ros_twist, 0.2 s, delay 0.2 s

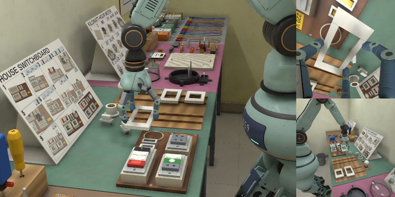R 419 -83 87, 0 -2 -100, 90 -43 1, 87, tips 0 -59 148, 40 24 147, -42 25 147. Base. Camera 613 1020 611, -19 -90 -39, -98 22 -3

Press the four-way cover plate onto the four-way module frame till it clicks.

twist: {linear: {x: 0.068, y: 0.260, z: 0.008}, angular: {x: 0.00, y: -0.01, z: -0.05}}
gripper: {position: 0.072}
thumb: {thumb_x: 0.000, thumb_y: 0.000, thumb_z: 0.000}
index: {index_x: 0.000, index_y: 0.000, index_z: 0.000}
middle: {middle_x: 0.000, middle_y: 0.000, middle_z: 0.000}
cmd_vel: {linear: {x: 0.000, y: 0.000}, angular: {z: 0.00}}
